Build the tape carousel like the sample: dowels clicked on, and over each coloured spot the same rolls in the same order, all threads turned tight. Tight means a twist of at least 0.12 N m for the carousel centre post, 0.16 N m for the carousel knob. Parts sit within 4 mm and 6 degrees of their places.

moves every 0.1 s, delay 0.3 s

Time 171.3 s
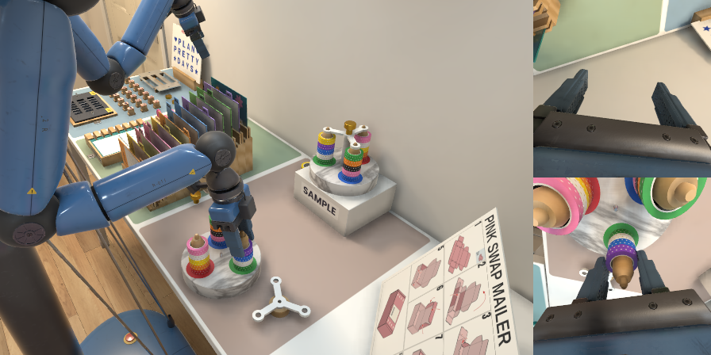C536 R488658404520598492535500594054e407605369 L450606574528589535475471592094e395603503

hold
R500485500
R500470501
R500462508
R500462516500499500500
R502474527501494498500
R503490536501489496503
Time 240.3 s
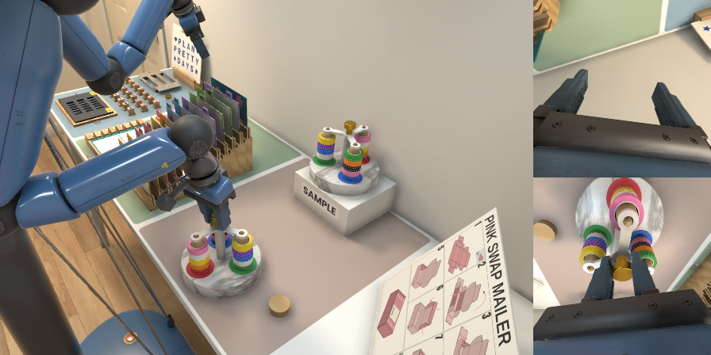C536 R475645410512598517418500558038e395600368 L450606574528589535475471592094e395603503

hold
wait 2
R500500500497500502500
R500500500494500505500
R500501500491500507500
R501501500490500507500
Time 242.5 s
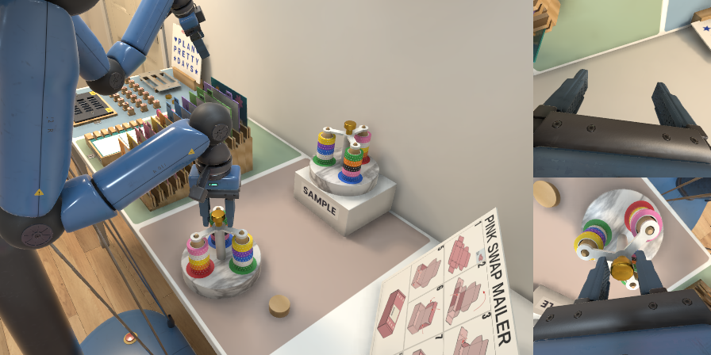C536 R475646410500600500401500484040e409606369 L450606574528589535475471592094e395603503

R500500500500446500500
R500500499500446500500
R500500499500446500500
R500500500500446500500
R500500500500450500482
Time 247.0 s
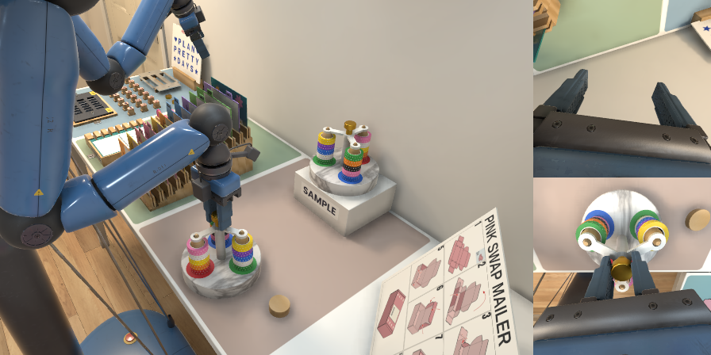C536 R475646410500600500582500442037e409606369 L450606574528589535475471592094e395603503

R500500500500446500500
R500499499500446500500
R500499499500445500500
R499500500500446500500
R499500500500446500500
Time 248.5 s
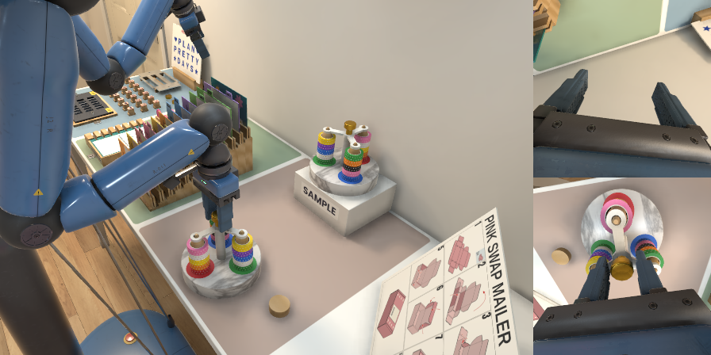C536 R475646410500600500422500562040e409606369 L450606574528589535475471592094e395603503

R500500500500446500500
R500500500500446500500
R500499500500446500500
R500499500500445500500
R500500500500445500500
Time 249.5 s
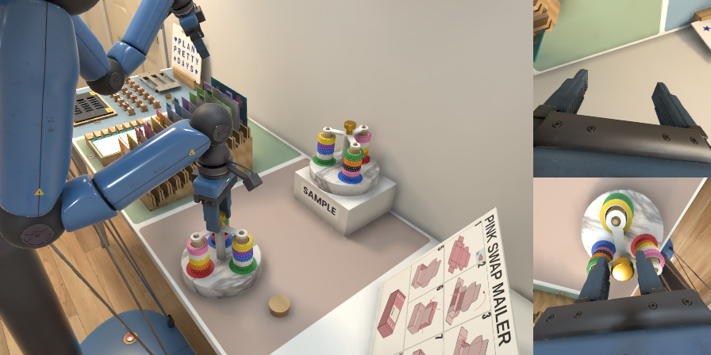C536 R475646410500600500483500401040e409606369 L450606574528589535475471592094e395603503

R500500500500491500500
R500499500500520499500
R500499500500543499500
R499499500500553500500
R499499500500555500500
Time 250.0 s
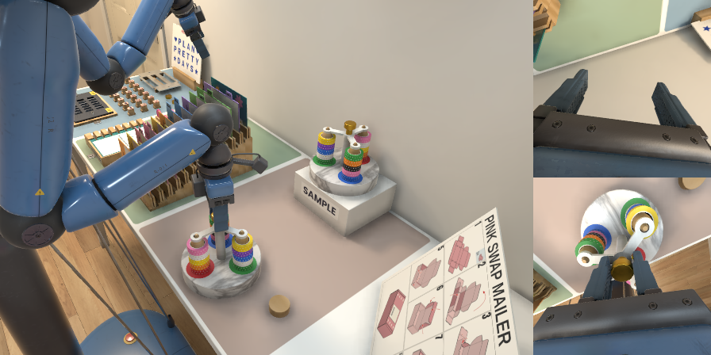C536 R475646410500600500519500402029e409606369 L450606574528589535475471592094e395603503

R499499500500555500493
R500499500500555500500
R500499501500555500500
R500499501500554500500
R500499501500554500500
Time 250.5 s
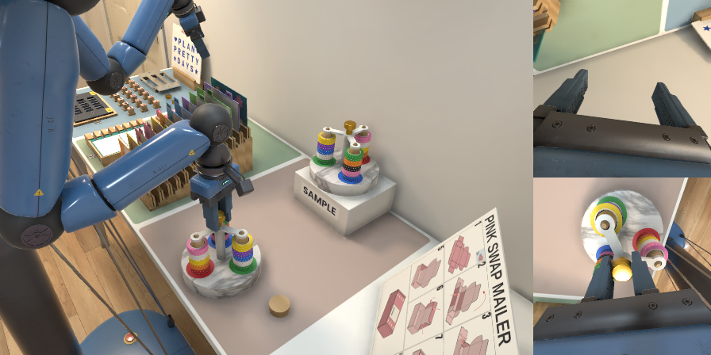C536 R475646409500600500426500433029e409606369 L450606574528589535475471592094e395603503

R500499501500555500500
R500499501500555500500
R500499501500555500500
R500499501500555500500
R501499501500555500500
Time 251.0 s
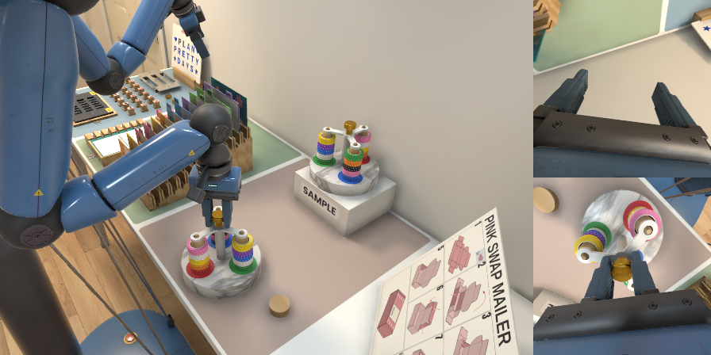C536 R475646409500600500405500531029e409606369 L450606574528589535475471592094e395603503

R501499501500554500500
R501499501500555499500
R501499500500555499500
R501499500500554500500
R501499500500555500500
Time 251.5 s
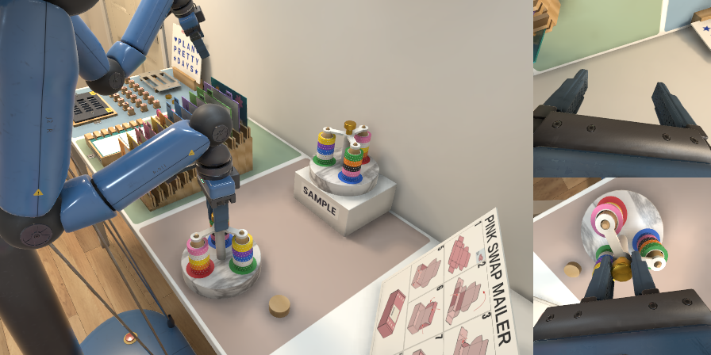C536 R474646410500600500479500598029e409606369 L450606574528589535475471592094e395603503

R501499500500555500500
R501499500500555500500
R501499500500555500500
R501499500500555500500
R501499500500555500500
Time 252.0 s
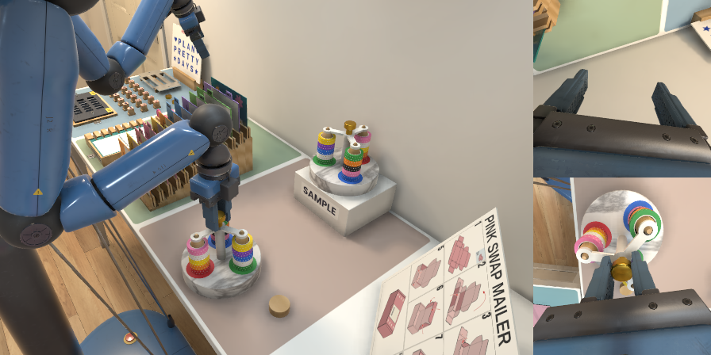C536 R475646410500600500574500568029e409606369 L450606574528589535475471592094e395603503

R500499499500554500500
R500499499500554500500
R500499499500555500500
R500499499500551500500
R500499500500532500500
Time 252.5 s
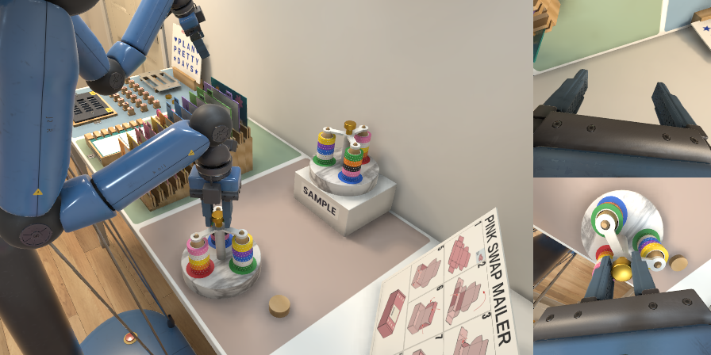C536 R475646410500600500596500471029e409606369 L450606574528589535475471592094e395603503

hold
hold
R500499500500500500500
hold
R500499499500500500511
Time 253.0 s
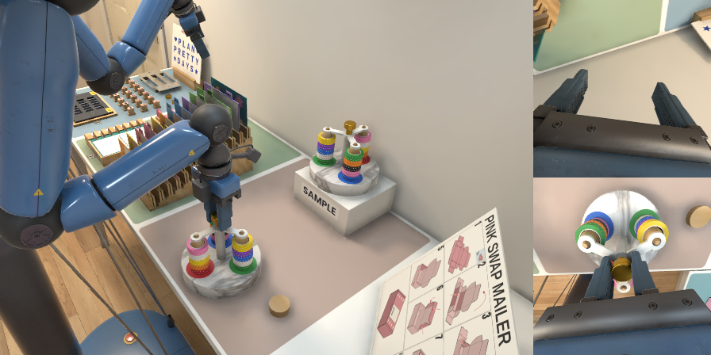C536 R475646410500600500570500429029e409606369 L450606574528589535475471592094e395603503

R500499499500499500500
R499499500500494500500
R499499500500475500500
R500499499500455500500
R500500499500447500500
R500500500500446500500
R500500501500446500500
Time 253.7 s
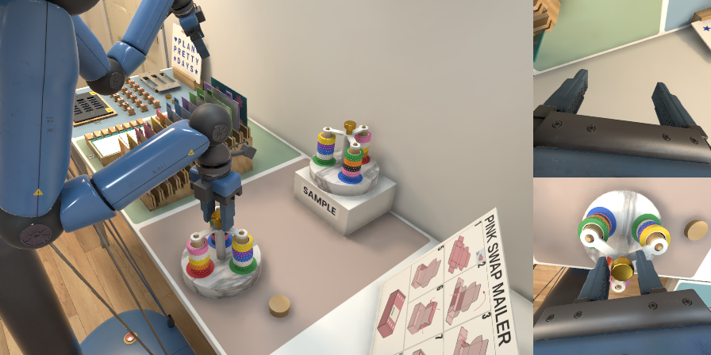C536 R475646410500600500591500459040e409606369 L450606574528589535475471592094e395603503

R500500500500446500500
R500500500500446500500
R500500500500446500500
R500500500500446500500
R500500500500446500500
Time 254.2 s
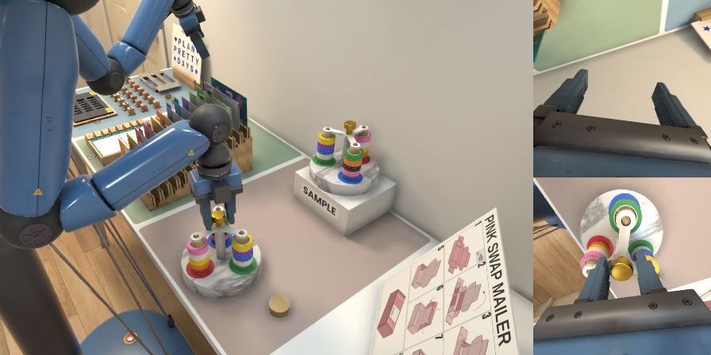C536 R475646410500600500582500557040e409606369 L450606574528589535475471592094e395603503

R500499500500446500500
R500499500499446500500
R500500500500446500500
R499500500500446500500
R499500499500446500500
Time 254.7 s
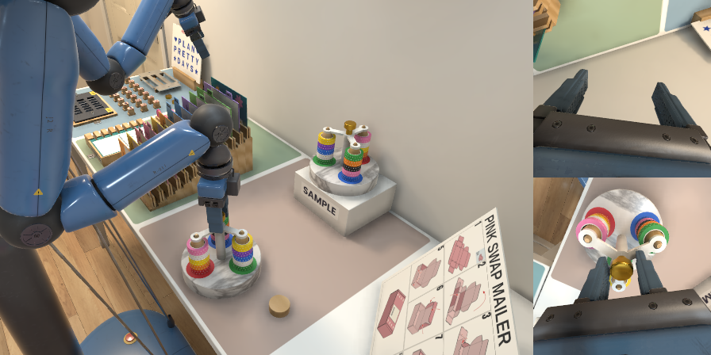C536 R475646410500600500493500600040e409606369 L450606574528589535475471592094e395603503

R500500499500446500500
R500500500500446500500
R500499500500446500500
R500499500500446500500
R500500500500446500500
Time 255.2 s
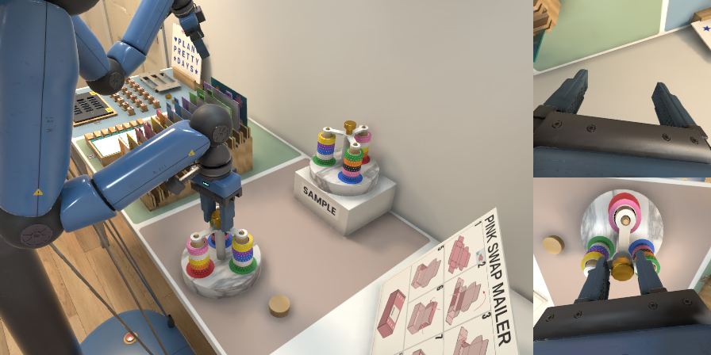C536 R475646410500600500411500545040e409606369 L450606574528589535475471592094e395603503

R500500500500446500500
R500500500500445500500
R500500500500445500500
R500500500500446500500
R500500500500446500500
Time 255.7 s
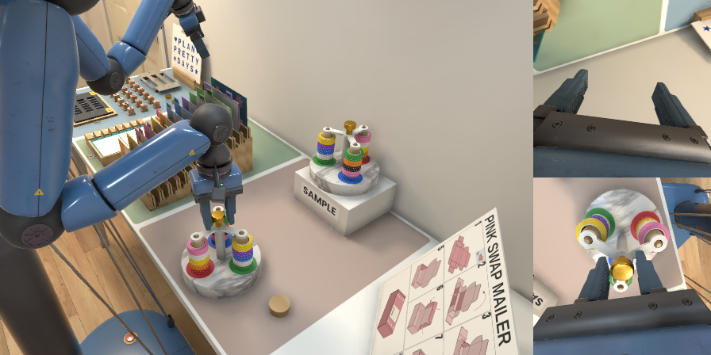C536 R475646410500600500416500446040e409606369 L450606574528589535475471592094e395603503

R500499500500446500500
R500499500500446500500
R500500500501450500482
R500500499501468500500
R500500499500490500500
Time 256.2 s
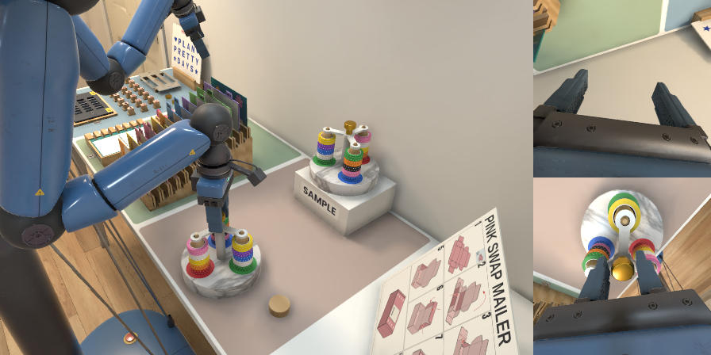C536 R475646410500600500503500400040e409606369 L450606574528589535475471592094e395603503

R500500500500519500500
R500500500500543500500
R500500500500553500500
R500500500500555500500
R500500500500555500492
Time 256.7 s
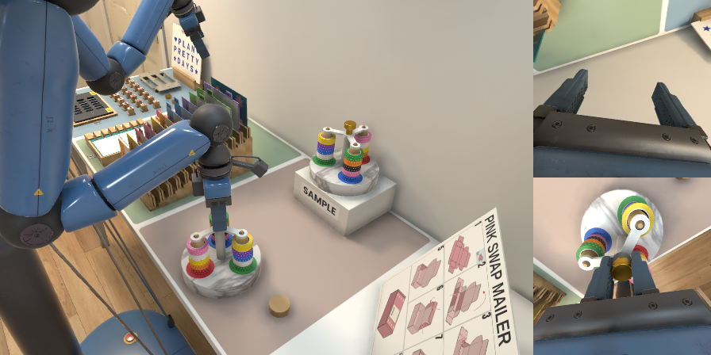C536 R475646410500600500500500400029e409606369 L450606574528589535475471592094e395603503

R500500500500555500500
R500500500500555500500
R500500500500555500500
R500500501500555500500
R500500501500555500500
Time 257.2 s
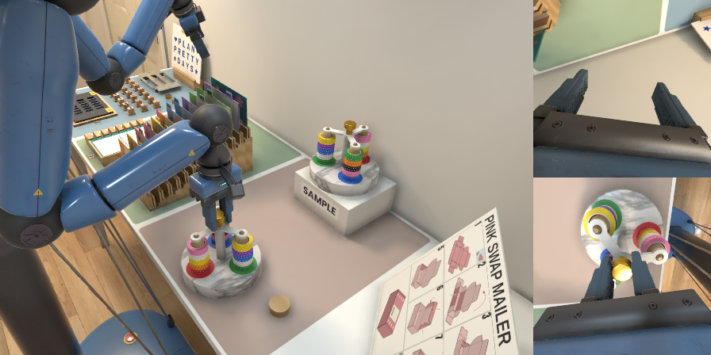C536 R475646409500600500413500450029e409606369 L450606574528589535475471592094e395603503

R500500500500554500500
R500500500500554500500
R500500501500555500500
R500500501500555500500
R501500500500555500500
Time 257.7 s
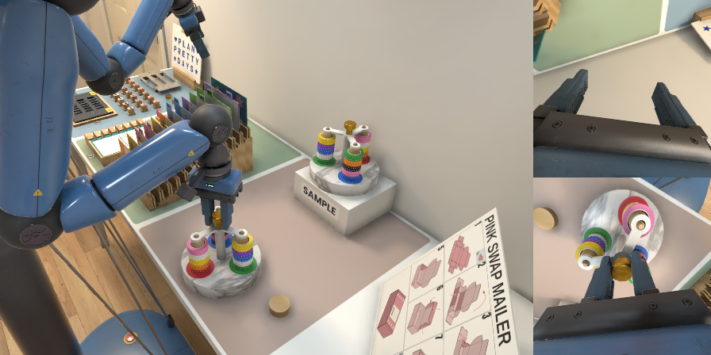C536 R475646409500600500413500550029e409606369 L450606574528589535475471592094e395603503

R501500500500554500500
R501500500500554500500
R501500500500555500500
R501500500500555500500
R501500500500555500500
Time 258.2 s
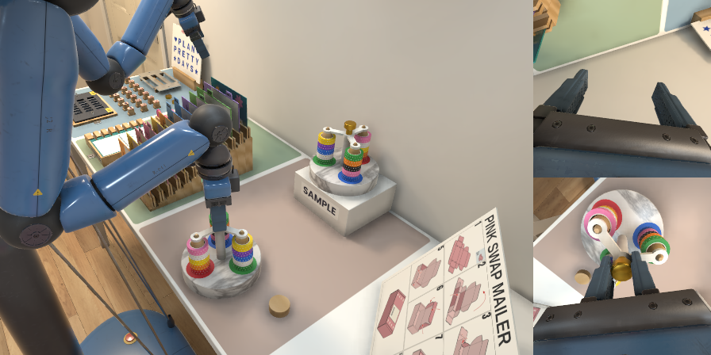C536 R475646410500600500499500600029e409606369 L450606574528589535475471592094e395603503

R501500500500555500500
R500500500500555500500
R500500500500555500500
R500500500500554500500
R500500500500554500500
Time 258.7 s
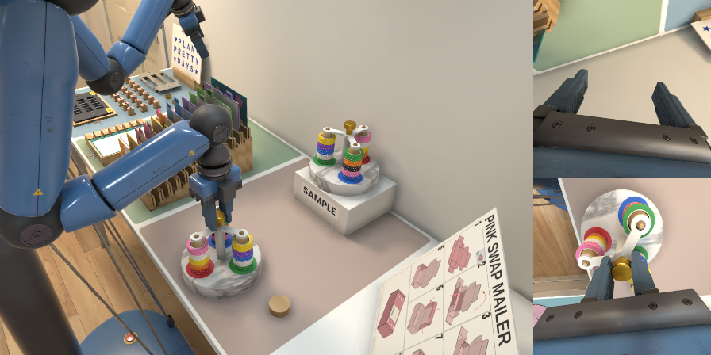C536 R475646410500600500587500550029e409606369 L450606574528589535475471592094e395603503

R500500500500555500500
R500500500500555500500
R500500500500551500500
R500500500500532500500
hold
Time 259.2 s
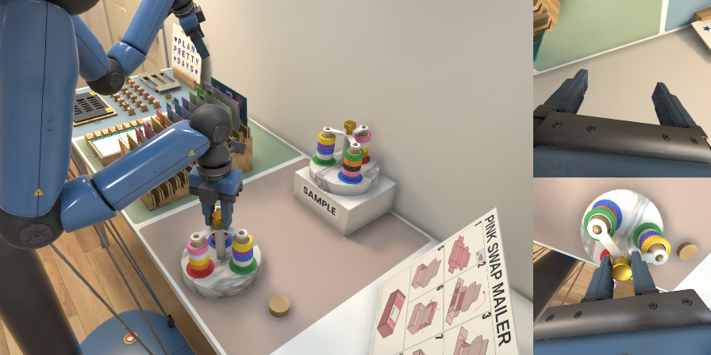C536 R475646410500600500587500451029e409606369 L450606574528589535475471592094e395603503

hold
hold
R500500500500499500511
R500500500500494500500
R500500500500475500500
R500500500500455500500
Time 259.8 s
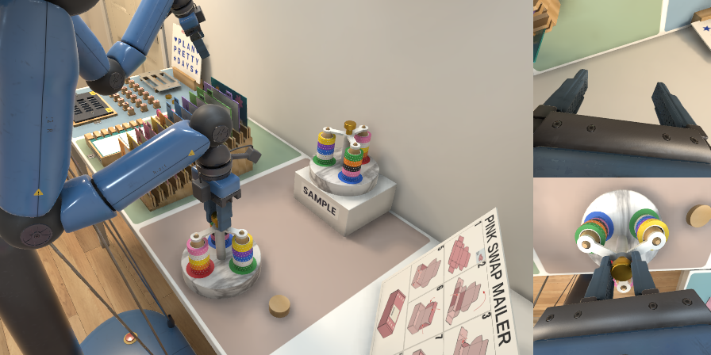C536 R475646410500600500570500429029e409606369 L450606574528589535475471592094e395603503

R500500500500447500500
R500499500500446500500
R500499500500446500500
R500500500500446500500
R500500499500446500500
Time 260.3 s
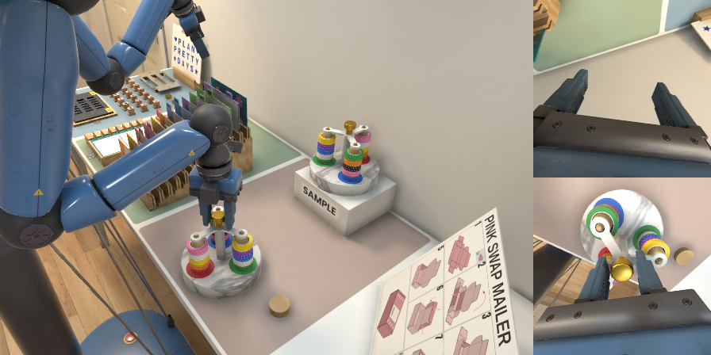C536 R475646410500600500600500499040e409606369 L450606574528589535475471592094e395603503

R500500499500446500500
R500500500500446500500
R499500500500446500500
R500500500500446500500
R500499500500446500500
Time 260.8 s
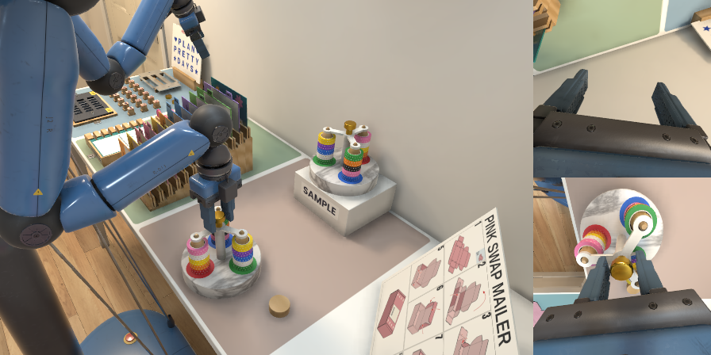C536 R475646410500600500552500585040e409606369 L450606574528589535475471592094e395603503

R500499500500446500500
R500500500500446500500
R500500500500446500500
R500500500500446500500
R500500500500446500500
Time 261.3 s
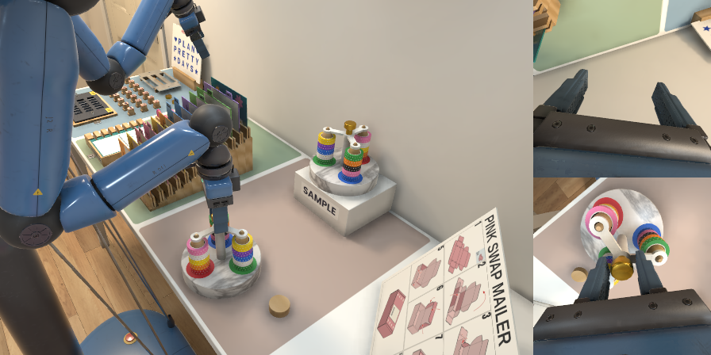C536 R475646410500600500453500589040e409606369 L450606574528589535475471592094e395603503

R500500500500446500500
R500500500500446500500
R500500500500446499500
R500499500500445499500
R499499499500445500500
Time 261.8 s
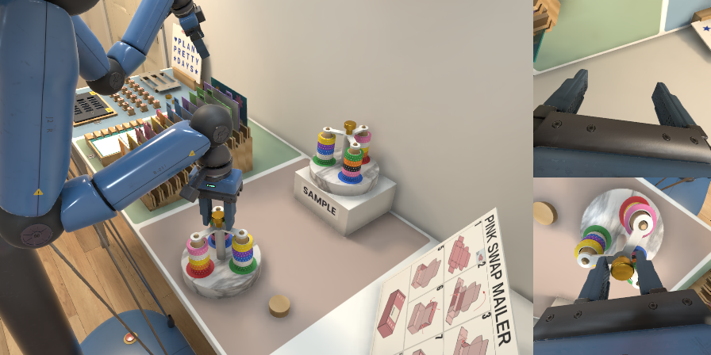C536 R475646410500600500400500506040e409606369 L450606574528589535475471592094e395603503

R500500499500446500500
R500500500500446500500
R500500500500446500500
R500500500500446500500
R500500500500446500500
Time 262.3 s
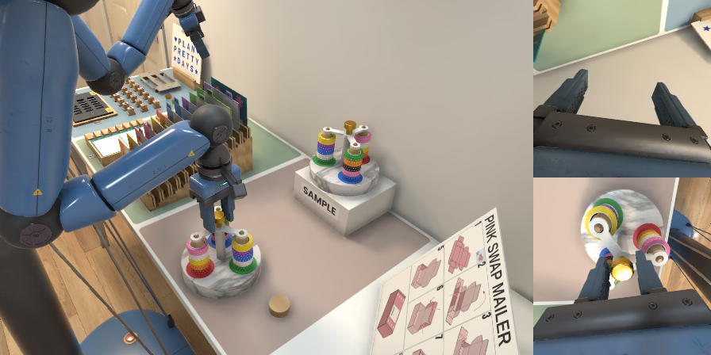C536 R475646410500600500445500417040e409606369 L450606574528589535475471592094e395603503

R500500500500449499482
R500499500500468499500
R500499500500491500500
R500500500500520500500
R500500500500543500500
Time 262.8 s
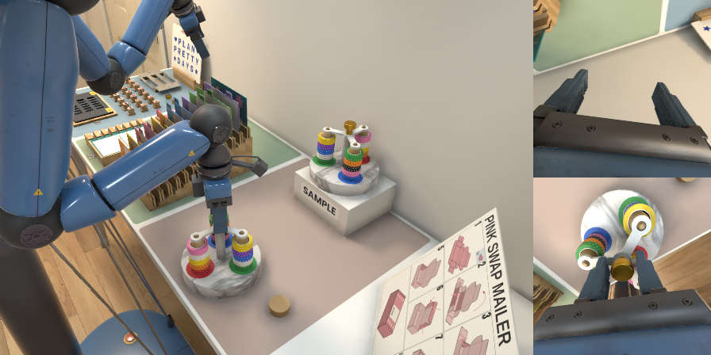C536 R475646410500600500530500405030e409606369 L450606574528589535475471592094e395603503

R500500500500553500500
R500500500500555500492
R500500500500555500500
R500500500500554500500
R500500500500554500500
